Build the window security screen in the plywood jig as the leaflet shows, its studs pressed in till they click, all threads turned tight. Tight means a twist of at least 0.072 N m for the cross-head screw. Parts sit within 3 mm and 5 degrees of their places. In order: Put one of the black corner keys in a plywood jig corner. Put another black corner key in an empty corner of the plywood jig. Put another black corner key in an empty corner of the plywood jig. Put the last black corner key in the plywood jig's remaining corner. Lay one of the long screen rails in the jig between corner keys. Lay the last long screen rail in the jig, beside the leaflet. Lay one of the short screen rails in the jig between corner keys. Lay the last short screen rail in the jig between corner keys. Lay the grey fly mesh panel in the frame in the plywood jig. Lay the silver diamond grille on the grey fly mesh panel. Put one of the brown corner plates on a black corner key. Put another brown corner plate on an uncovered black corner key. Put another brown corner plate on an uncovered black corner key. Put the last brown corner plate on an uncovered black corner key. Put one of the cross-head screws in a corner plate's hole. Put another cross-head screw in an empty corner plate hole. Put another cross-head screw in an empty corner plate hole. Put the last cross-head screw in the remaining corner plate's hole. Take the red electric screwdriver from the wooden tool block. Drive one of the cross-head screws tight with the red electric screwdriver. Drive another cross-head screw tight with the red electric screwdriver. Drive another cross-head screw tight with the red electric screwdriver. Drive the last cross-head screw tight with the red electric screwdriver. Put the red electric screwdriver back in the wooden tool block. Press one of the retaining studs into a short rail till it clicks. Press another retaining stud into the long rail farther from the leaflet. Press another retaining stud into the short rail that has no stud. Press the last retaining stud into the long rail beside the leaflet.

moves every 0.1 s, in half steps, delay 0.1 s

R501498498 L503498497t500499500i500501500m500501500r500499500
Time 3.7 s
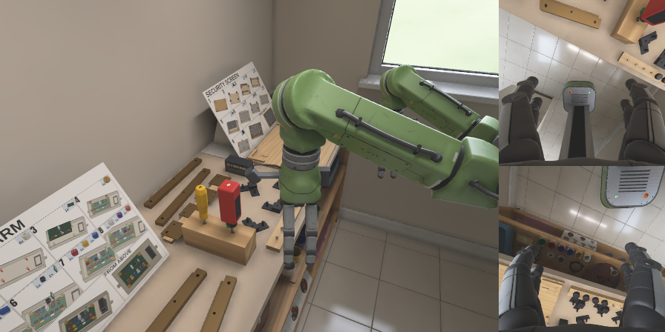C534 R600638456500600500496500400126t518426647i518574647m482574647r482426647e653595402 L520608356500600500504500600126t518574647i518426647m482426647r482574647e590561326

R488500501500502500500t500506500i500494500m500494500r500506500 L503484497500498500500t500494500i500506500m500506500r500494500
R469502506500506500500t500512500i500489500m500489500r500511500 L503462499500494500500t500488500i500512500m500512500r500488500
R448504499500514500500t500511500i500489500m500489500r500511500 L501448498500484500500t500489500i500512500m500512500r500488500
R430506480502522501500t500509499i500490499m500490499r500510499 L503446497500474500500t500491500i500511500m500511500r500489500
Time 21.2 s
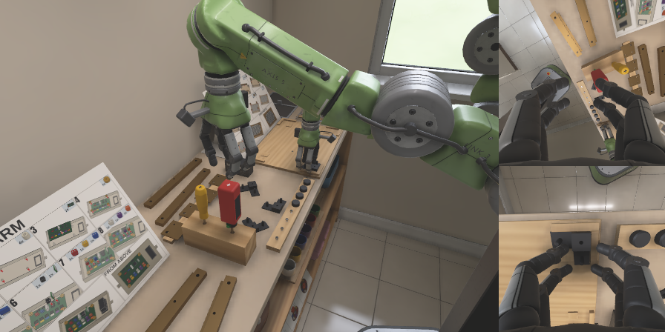C534 R550661488500600500456500410038t518474647i518528647m482522646r482476647e608599436 L489586379500600500437500578039t518527647i518473647m482473647r482527647e556548349

R501500498i500496500m500504501
R498498499
R497498501i500496499m500504501
Rt500502500i500496499
Ri500495499
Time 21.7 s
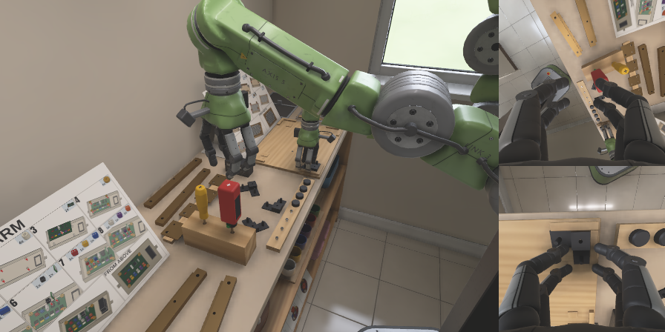C534 R549661488500600500456500410037t518473647i518527647m482524647r482476647e607599436 L489586379500600500437500578039t518527647i518473647m482473647r482527647e556548349

hold
Ri500494499
R500496500t500501500i500493498m500502501
R500486500
R501474498t500499500i500494498m500503501r500498500
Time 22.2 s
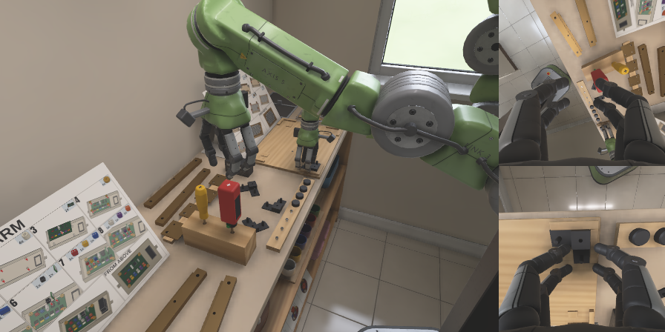C534 R549660488500600500456500410030t518476647i518522646m482526647r482476647e607598437 L489586379500600500437500578039t518527647i518473647m482473647r482527647e556548349

R501464494502502501500i500501500m500500499
R495458487502504501500i500504501
R474462464500510500500i500504501
R456470441498516499500i500503501
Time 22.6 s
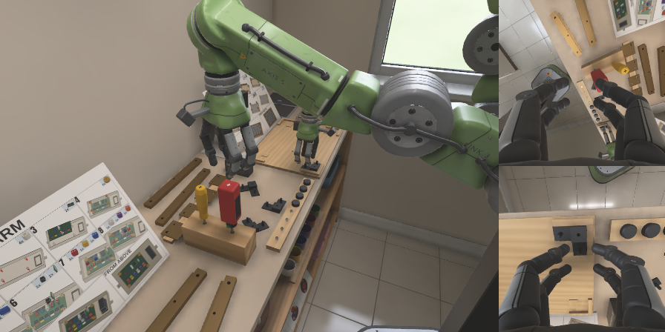C534 R547652485499600501453500412033t518475647i518524646m482526646r482474647e607595435 L489586379500600500437500578039t518527647i518473647m482473647r482527647e556548349

R445480427498520499500e476490485
R440486423500522500500i500501500
R438488419500522500500
R438490419499522502500
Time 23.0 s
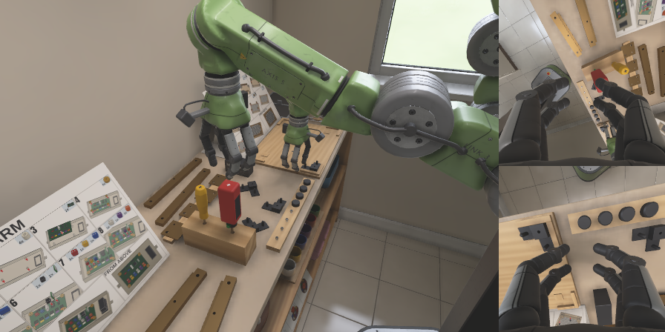C534 R534649469500600501439501421034t518475647i518525647m482526646r482474647e602592431 L489586379500600500437500578039t518527647i518473647m482473647r482527647e556548349

R439492420499522502500
R439494420499522502500
R440496418497524501500
R440498418497524501500
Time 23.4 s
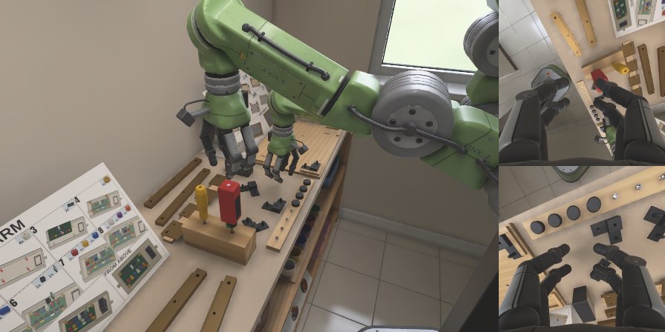C534 R520648451500600501426501432035t518475647i518525647m482526646r482474647e594589428 L489586379500600500437500578039t518527647i518473647m482473647r482527647e556548349

R439498420500522500500
R439500420500522500500
R439502420499522502500
R441504421499522502500
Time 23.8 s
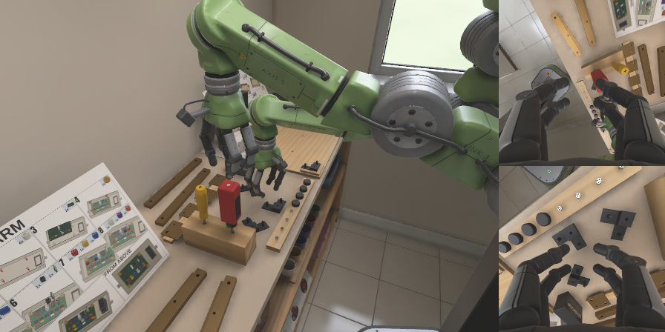C534 R506649434501600501416501446035t518475647i518525647m482526646r482474647e583585423 L489586379500600500437500578039t518527647i518473647m482473647r482527647e556548349

R448508431499520502500
R456512441499516502500
R473518462499510502500
R489520482
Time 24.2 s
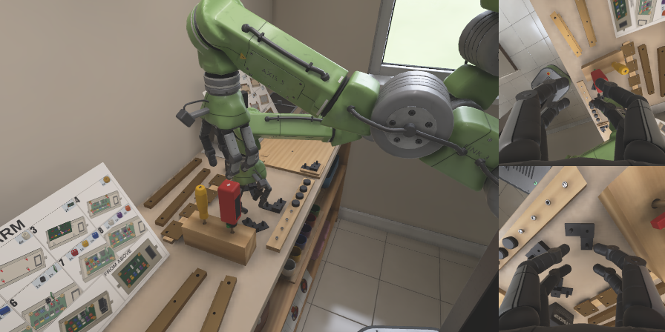C534 R497652421502600500410502457035t518475647i518525647m482526646r482474647e573582419 L489586379500600500437500578039t518527647i518473647m482473647r482527647e556548349

R498512495500502504500
hold
hold
hold
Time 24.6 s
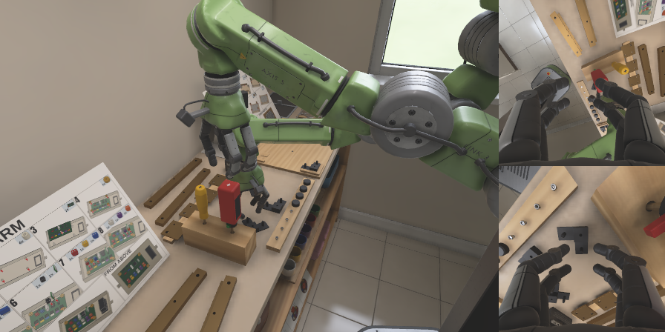C534 R496654421500600500409500457035t518475647i518525647m482526646r482474647e574583418 L489586379500600500437500578039t518527647i518473647m482473647r482527647e556548349

hold
hold
hold
hold
hold
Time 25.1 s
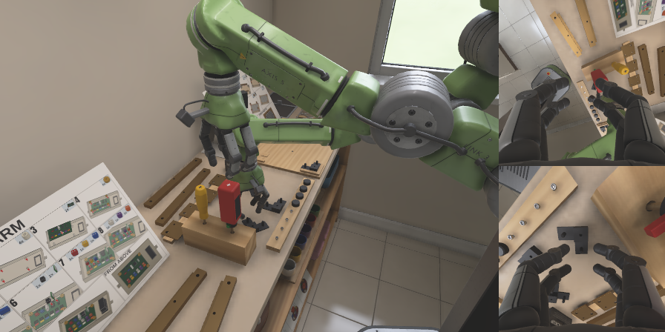C534 R496654421500600500410500457035t518475647i518525647m482526646r482474647e574583418 L489586379500600500437500578039t518527647i518473647m482473647r482527647e556548349

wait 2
R503520499
R504538500
R504538500
R503528499500500500500
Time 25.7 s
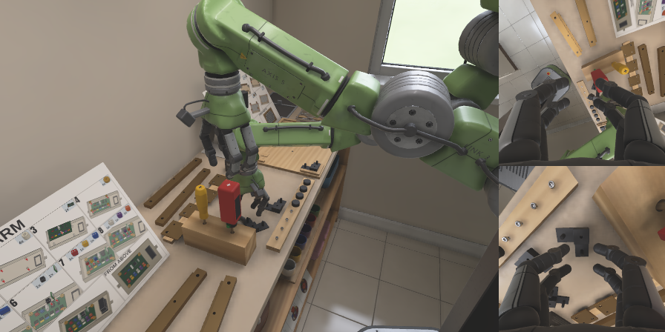C534 R496659421500600500410500457035t518475647i518525647m482526646r482474647e573585418 L489586379500600500437500578039t518527647i518473647m482473647r482527647e556548349

R503518497
R503512497
R503510499
R503506499
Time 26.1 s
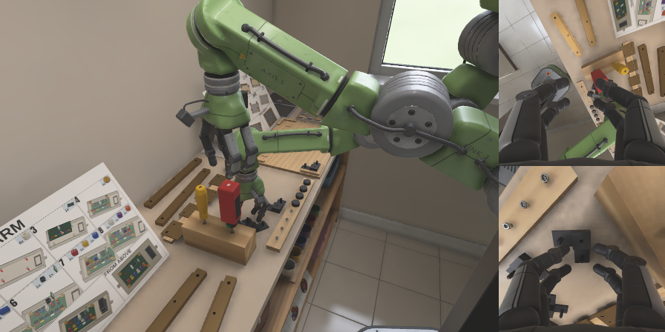C534 R496663421500600500410501457035t518475647i518525647m482526646r482474647e573587418 L489586379500600500437500578039t518527647i518473647m482473647r482527647e556548349

R503502499
hold
hold
Rt500504499i500497500m500498500r500503500
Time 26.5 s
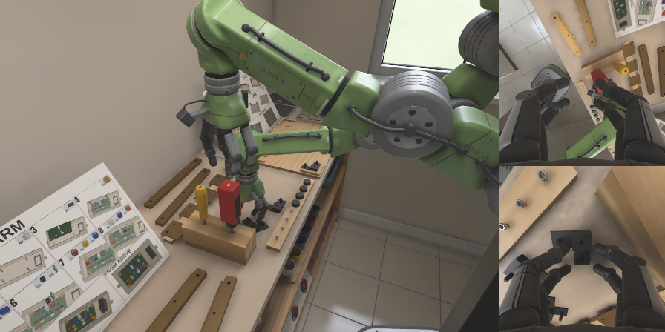C534 R496664421500600500410500457035t518475647i518525647m482526646r482474647e573587418 L489586379500600500437500578039t518527647i518473647m482473647r482527647e556548349

Rt500506499i500495500m500496500r500505500
Rt500506500m500496500r500505500
Rt500505500i500495500m500496500r500505500
Rt500499500i500499500m500496500r500505500
Rm500496500r500505500
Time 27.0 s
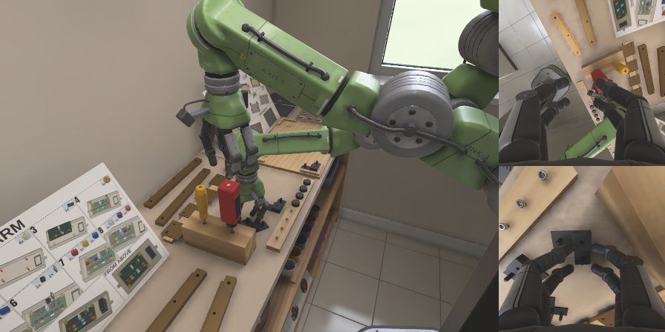C534 R496664421500600500410500457025t518480647i518522647m482522646r482480647e573587418 L489586379500600500437500578039t518527647i518473647m482473647r482527647e556548349

Rm500496500r500505500
Rm500496500r500505500
Rm500496500r500505500
Rm500496500r500505500
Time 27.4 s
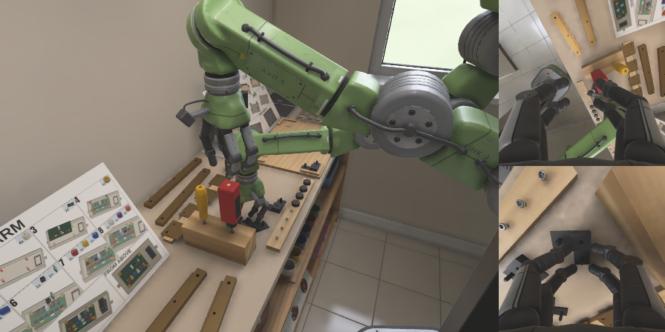C534 R496664421500600500410500457027t518478647i518521647m482517646r482486647e573587418 L489586379500600500437500578039t518527647i518473647m482473647r482527647e556548349

Rm500496500r500505500
Rm500496500r500505500
Rm500496500r500505500
Rm500496500r500505500
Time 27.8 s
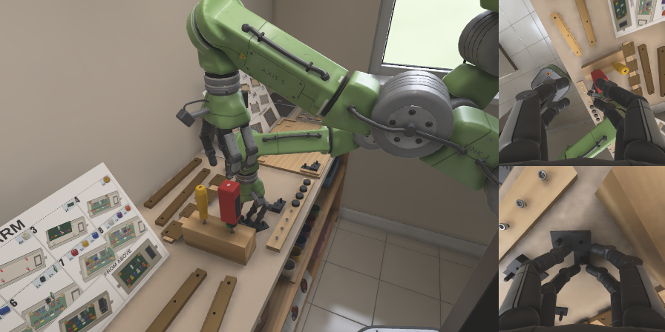C534 R496664421500600500410500457027t518478647i518521647m482512646r482491647e573587418 L489586379500600500437500578039t518527647i518473647m482473647r482527647e556548349

Rm500495500
Rm500495500
Rm500495500
Rt500503499i500495498m500496498r500506497
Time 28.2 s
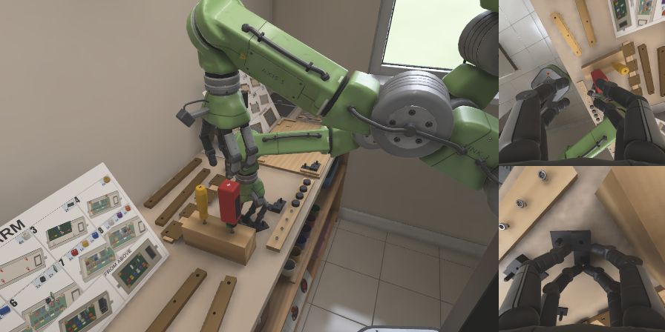C534 R496664421500600500410500457027t518478647i518521647m482508647r482494647e573587418 L489586379500600500437500578039t518527647i518473647m482473647r482527647e556548349

Rt500511497i500484495m500486493r500516492
Rt500517494i500475490m500478487r500525486
Rt500518493i500474489m500475486r500526484
Rt500518493m500475486r500526485
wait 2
R503486499
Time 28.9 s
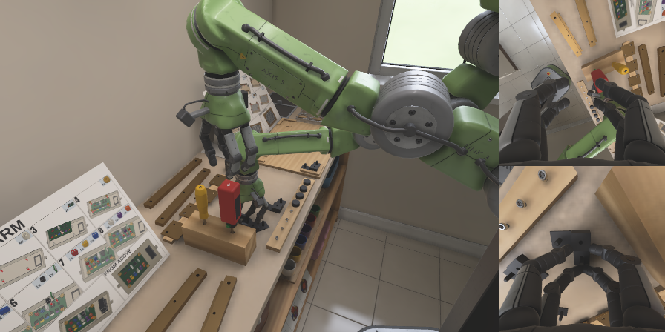C534 R496664421500600500410500457022t518480646i518518646m482507646r482497646e573587418 L489586379500600500437500578039t518527647i518473647m482473647r482527647e556548349

R503472499
R504458500
R509450504500504500500
R521448521500516500500
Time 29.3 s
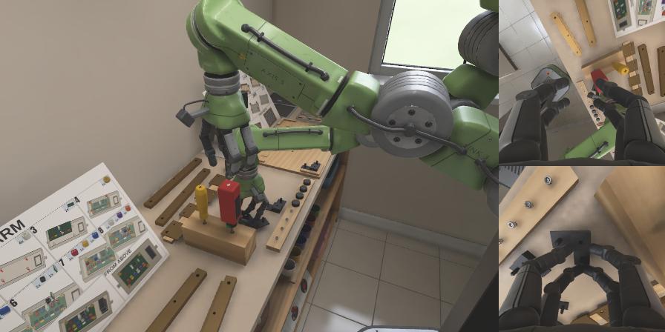C534 R497656422500600500409500458022t518480646i518518646m482507646r482497646e574584419 L489586379500600500437500578039t518527647i518473647m482473647r482527647e556548349

R536454538500528500500
R544466548499534497500e531498518
R547476552499536497500
R547486552501536498500
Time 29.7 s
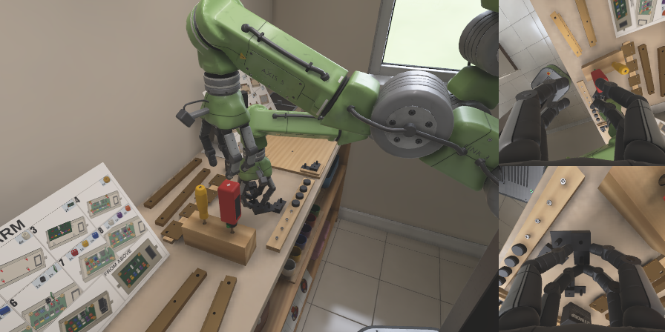C534 R504649430500600500403500477022t518480646i518518646m482507646r482497646e582584422 L489586379500600500437500578039t518527647i518473647m482473647r482527647e556548349

R547492552501536498500
R547492552500538500500
R545494551500536500500
R543498546501532498500
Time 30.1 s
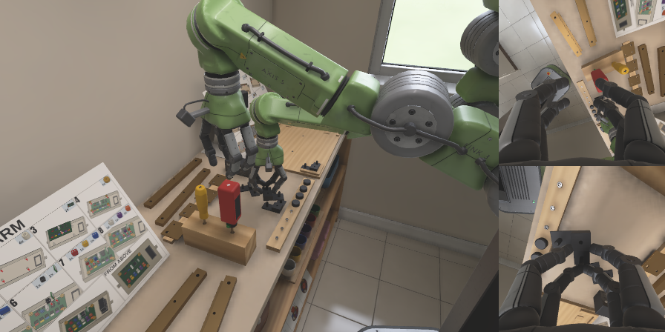C534 R513647441499600500400499505022t518480646i518518646m482507646r482497646e591584426 L489586379500600500437500578039t518527647i518473647m482473647r482527647e556548349

R537498539501528498500
R527498528501522498500
R518498519501514498500
R509498509500508500500
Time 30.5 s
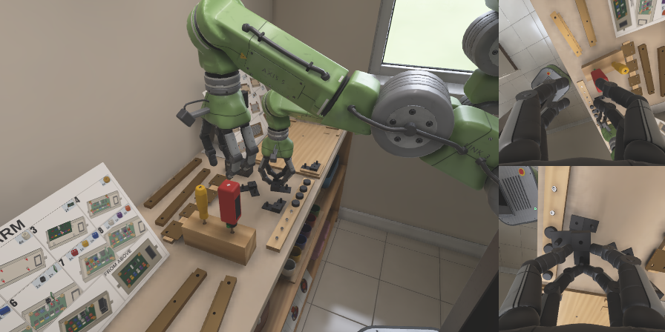C534 R520647449500600500403500523022t518480646i518518646m482507646r482497646e594584427 L489586379500600500437500578039t518527647i518473647m482473647r482527647e556548349

hold
R503498497
hold
B501499499
B507493495
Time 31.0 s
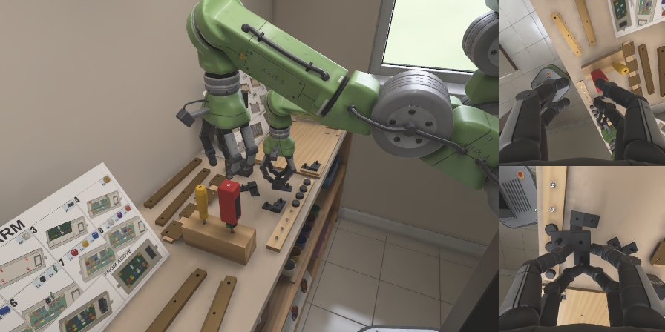C534 R521647450500600499403500526022t518480646i518518646m482507646r482497646e595584428 L489586379500600500437500578039t518527647i518473647m482473647r482527647e556548349

B516482488
B526470480
B532464476
B532463475
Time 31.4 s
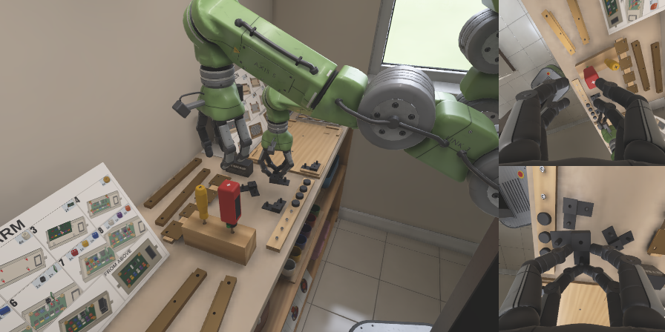C534 R518646463500600500405500530022t518480646i518518646m482507646r482497646e588584442 L483585393500600501441499581039t518527647i518473647m482473647r482527647e546548365

B527469479
B518480486
B508491494
B508491493
